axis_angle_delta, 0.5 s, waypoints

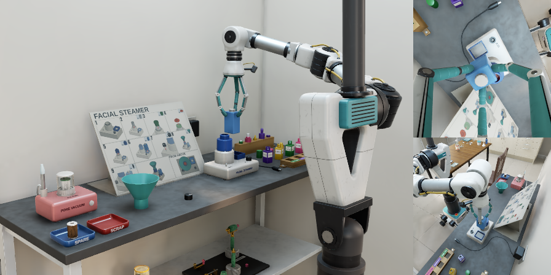R 679 -277 229, 0 0 -100, -53 85 0, 40, tips 0 -24 199, 22 13 199, -25 15 199. Camera -630 1039 533, 73 -65 -21, -67 -74 0

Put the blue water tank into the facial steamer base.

position: 0.2 -2.4 -7.6; rotation: -0.24 0.04 0.97 2.1; gripper: 2.5; thumb: 0.0 2.0 -0.6; index: -2.2 -1.4 -0.8; middle: 2.7 -1.9 -1.0
